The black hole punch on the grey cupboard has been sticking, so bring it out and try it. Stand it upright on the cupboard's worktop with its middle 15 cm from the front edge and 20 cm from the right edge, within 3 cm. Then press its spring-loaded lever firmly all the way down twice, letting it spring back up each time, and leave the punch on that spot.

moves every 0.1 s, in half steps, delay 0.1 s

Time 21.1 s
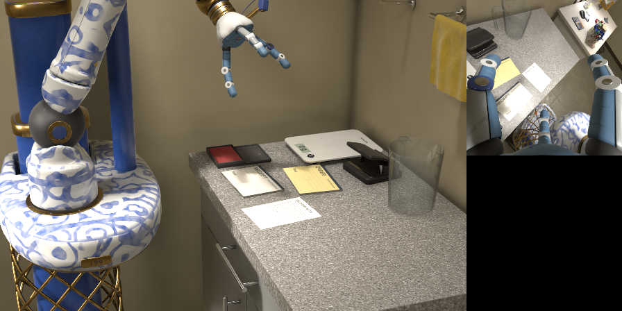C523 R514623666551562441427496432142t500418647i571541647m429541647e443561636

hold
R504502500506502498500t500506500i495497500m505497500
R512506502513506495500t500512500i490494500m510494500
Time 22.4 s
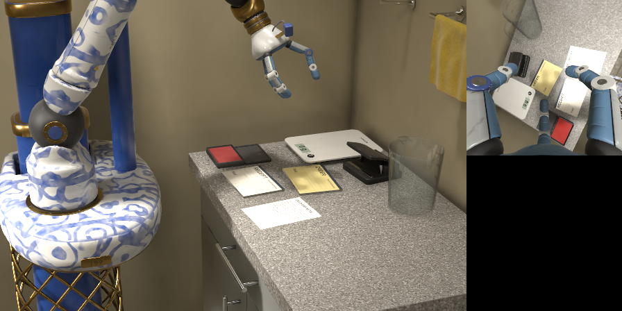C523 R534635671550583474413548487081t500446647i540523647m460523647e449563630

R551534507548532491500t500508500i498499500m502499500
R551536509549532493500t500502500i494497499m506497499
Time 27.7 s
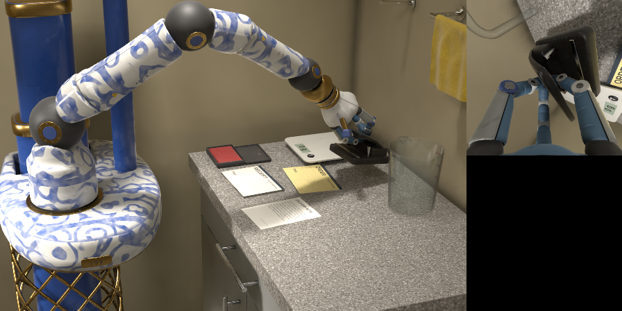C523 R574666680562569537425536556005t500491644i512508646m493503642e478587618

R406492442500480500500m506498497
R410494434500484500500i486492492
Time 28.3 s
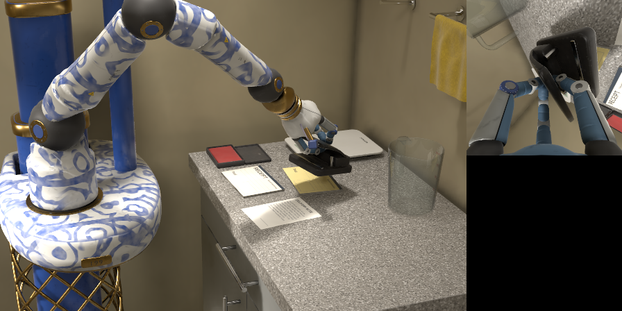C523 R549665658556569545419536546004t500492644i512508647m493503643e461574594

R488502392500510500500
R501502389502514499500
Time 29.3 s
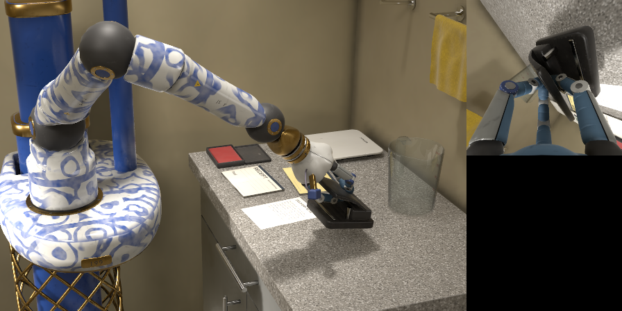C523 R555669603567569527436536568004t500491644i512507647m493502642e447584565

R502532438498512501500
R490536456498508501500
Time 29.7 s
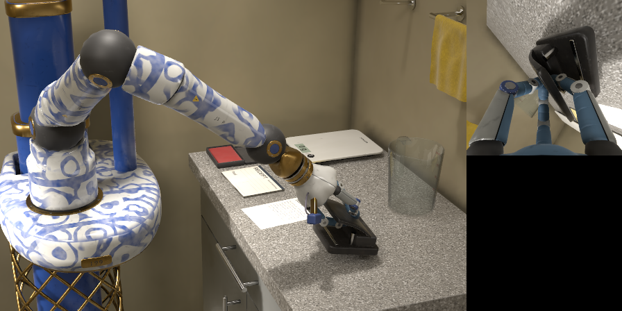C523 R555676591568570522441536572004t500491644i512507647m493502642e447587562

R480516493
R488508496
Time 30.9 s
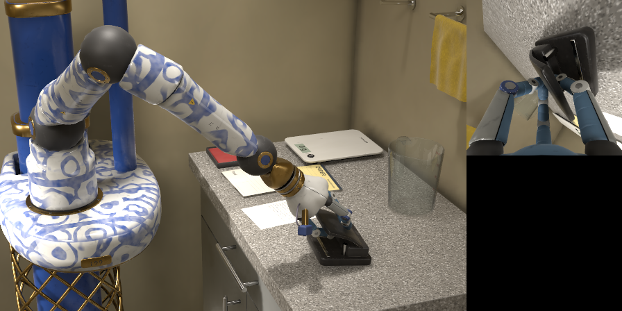C523 R552680589569570521441536573004t500491644i512507647m493502642e447585563

Rt500503499i493496497m503499499
Rt500499500i499500500m501500500
R501498502i501500500m499500500
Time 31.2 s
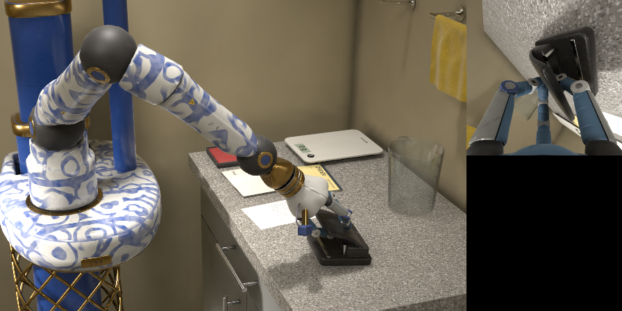C523 R552680589568570521441536573005t500491644i513508647m493502643e447585563

R500496500t500498500i501500499m498501500
R500494500t500498500i500500499m497501500
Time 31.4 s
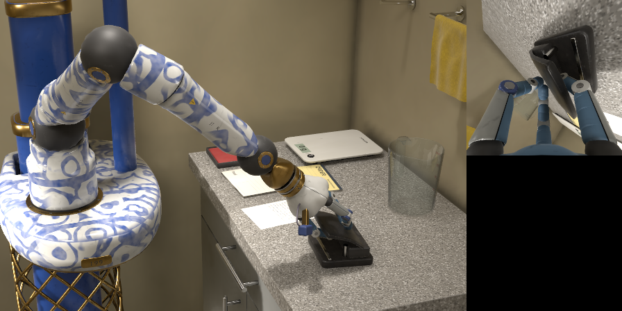C523 R552680589568570521441536573008t500490644i516509648m492502643e447585563

R497494499t500497500i499500498m497501500
R491494499498504501500t500490501i503502498m491506502
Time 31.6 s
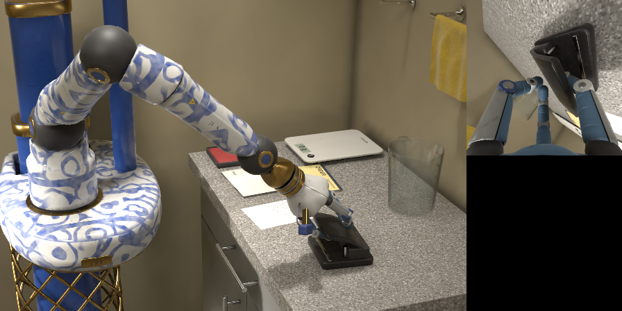C523 R552680589568570521441536573012t500489644i519511649m491503643e447585563

R481490497498508505500t500484502i508504497m485510503
R466484497498512512500t500480502i513507497m481513503
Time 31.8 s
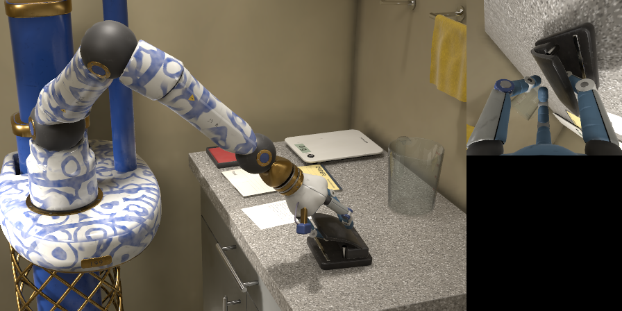C523 R551679589569570519442536573022t500483645i521513648m486506644e447583565

R456480492496514517500t500485501i513507497
R456480494495512519500i508504499
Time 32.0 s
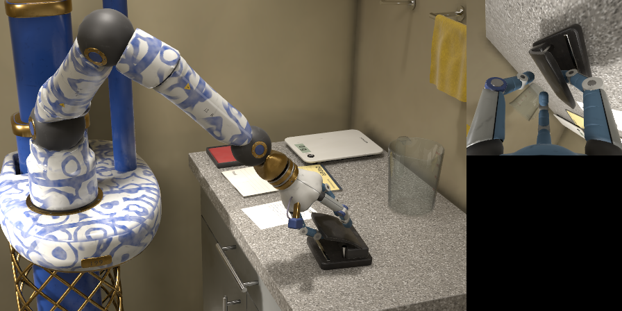C523 R547677588566573516444534576046t500470647i529517646m474514646e446579568

R465482495495508519500i501501501
R476488495498504516500i498499502
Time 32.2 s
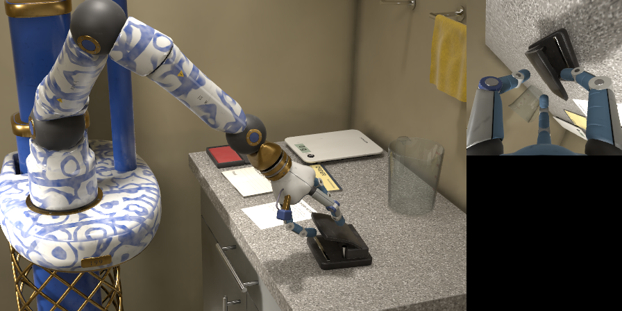C523 R542675588562578512446531578056t500465647i534519645m470517646e443575571

R486494497498502512500
R494506500
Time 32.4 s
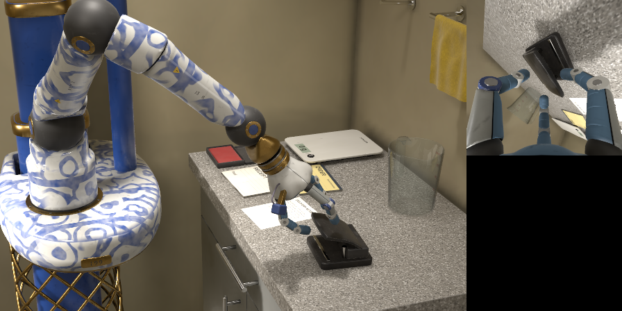C523 R540674587558581510445529578056t500465647i532519646m469517646e440575570

R498518501
R498532501
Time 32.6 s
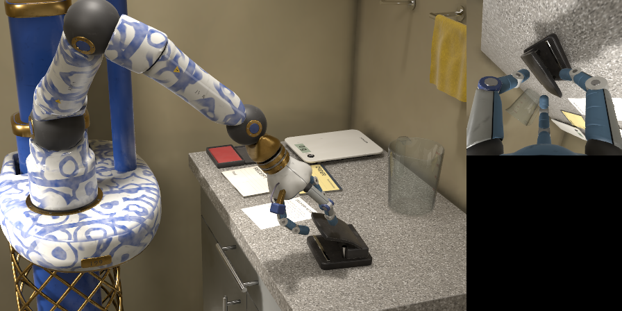C523 R540675587556582510445529578056t500465647i532518647m469517646e440575570

R497542499
R498540501
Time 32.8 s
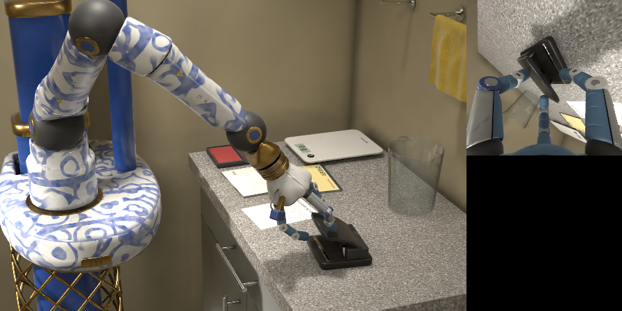C523 R539679587557582510445529578056t500464647i532518647m469517646e442575571

R497536499
R500534500m501502501
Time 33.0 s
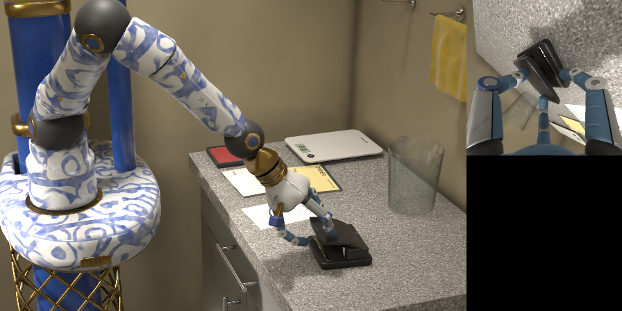C523 R539681587558581510445530578056t500464646i532518647m468516646e444575572

R500530500
Rt500502500i496498499m504500500
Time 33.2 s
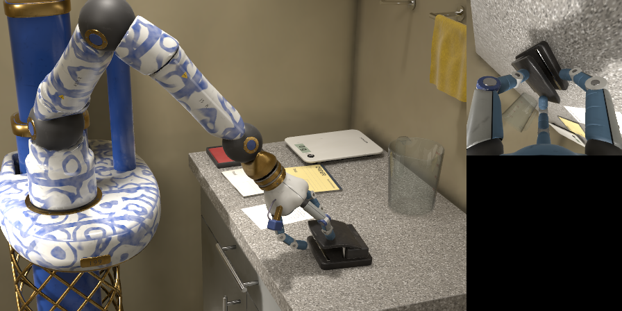C523 R539683587558581509445530578057t500464646i532518647m467516646e446575574

Rt500505499i492495498m508498499
Rt500509498i488493496m512496497
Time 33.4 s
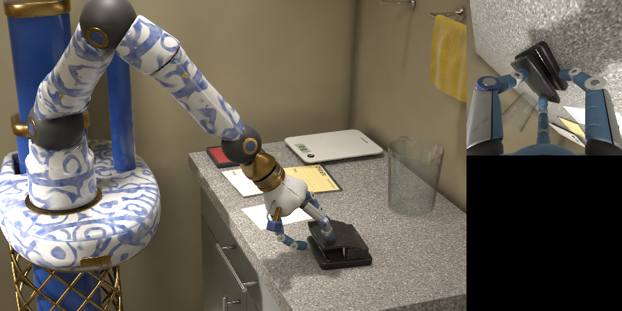C523 R538683587559581509445531578055t500463646i530517646m467516646e446574575

Ri491495497
Rt500508499i496498499m511497498
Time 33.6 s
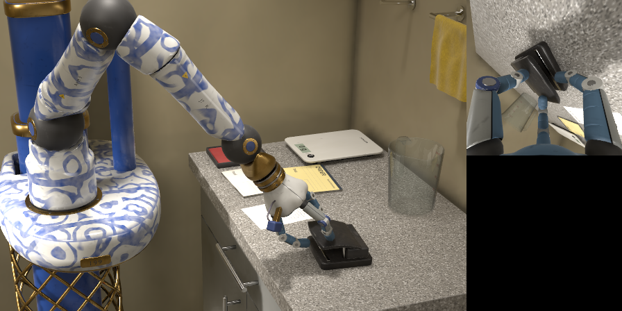C523 R539683587559580509445531578048t500464645i522513644m469514645e446574575

R503508501t500505500i502501501m507500500
R503494501t500500501i509505503m500503502
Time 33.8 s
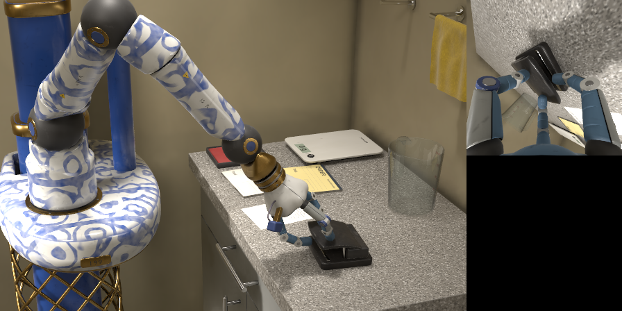C523 R539683587559581509445531578045t500465645i520512643m470513645e447574576

R504474500t500496501i513507503m496506502e474510468
R503458501t500496501i511506502m495507501e468506470
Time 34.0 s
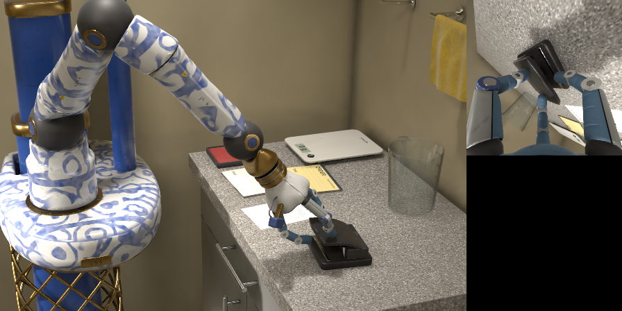C523 R539681587558581509445530578050t500464646i525515645m469513646e445574574

R500456500t500497501m496507501e470502476
R503462501t500499500i503502500m499503500e479500485
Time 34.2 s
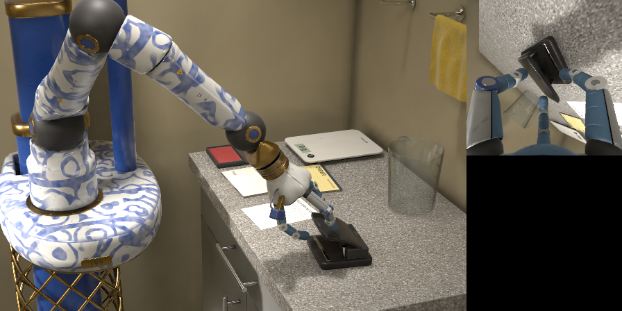C523 R539676587557582509445529578061t500461647i532518647m466518646e442575572

R503480501m500501500e490500491
R500496500e498500496
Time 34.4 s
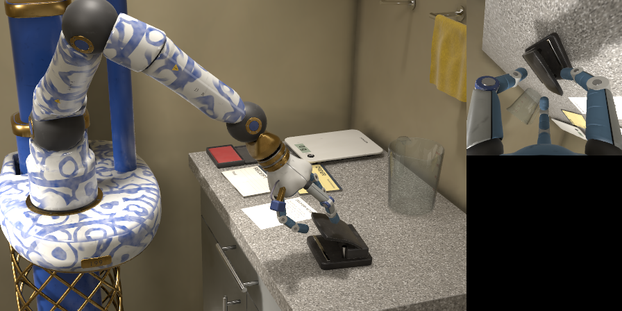C523 R540673587556582510445529578063t500460647i534519647m465520647e439574570

R499508498e504502498
R500516500e509504501
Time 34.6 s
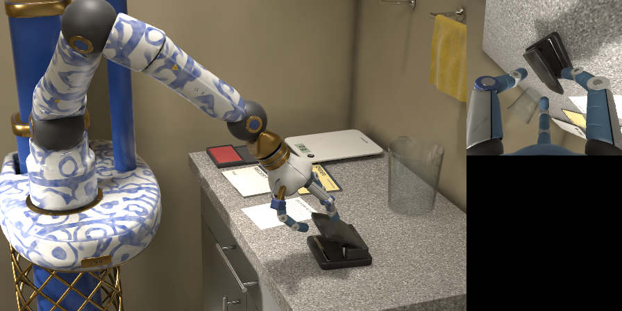C523 R540673587556582510445529578063t500460647i534520647m466520647e439574570

R498528501e516504506
R496538502e524504510
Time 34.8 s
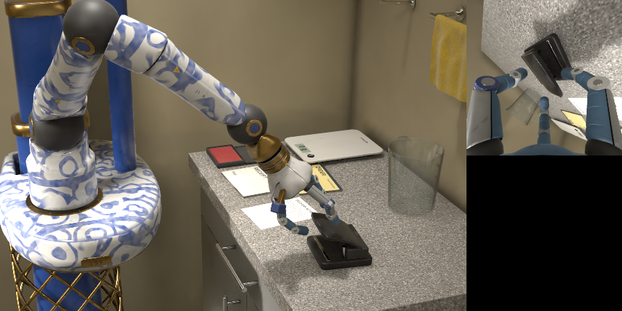C523 R540675587556582510445529578063t500460647i534520647m466520647e440575570

R498542501e527504513
R497540499e528504514
